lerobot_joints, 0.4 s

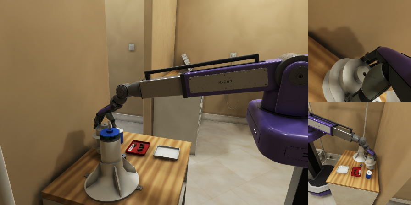R joints 7 78 168 6 -41 -10, 790 -59 158, -1 0 -100, 100 0 -1, 84, tips 15 2 123, 22 102 120, 3 101 123, -13 97 120, -28 96 101. Torso joints 699. Camera 303 723 584, 27 -91 -30, -96 -29 2
{"j1.pos": 6.7, "j2.pos": 77.6, "j3.pos": 168.4, "j4.pos": 6.0, "j5.pos": -41.2, "j6.pos": -9.7, "grip.pos": 90, "thumb_x.pos": 15.2, "thumb_y.pos": 2.2, "thumb_z.pos": 122.7, "index_x.pos": 21.8, "index_y.pos": 101.5, "index_z.pos": 119.7, "middle_x.pos": 3.3, "middle_y.pos": 101.0, "middle_z.pos": 123.4, "ring_x.pos": -12.5, "ring_y.pos": 96.8, "ring_z.pos": 120.2, "little_x.pos": -28.0, "little_y.pos": 96.0, "little_z.pos": 101.4, "t1.pos": 699.5}

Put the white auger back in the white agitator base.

{"j1.pos": 3.5, "j2.pos": 87.1, "j3.pos": 120.9, "j4.pos": 2.6, "j5.pos": -50.0, "j6.pos": -4.3, "grip.pos": 75, "thumb_x.pos": 17.7, "thumb_y.pos": 41.2, "thumb_z.pos": 116.1, "index_x.pos": 20.6, "index_y.pos": 81.3, "index_z.pos": 123.8, "middle_x.pos": 4.2, "middle_y.pos": 87.8, "middle_z.pos": 123.8, "ring_x.pos": -11.9, "ring_y.pos": 93.3, "ring_z.pos": 120.7, "little_x.pos": -27.9, "little_y.pos": 96.3, "little_z.pos": 101.6, "t1.pos": 699.8}
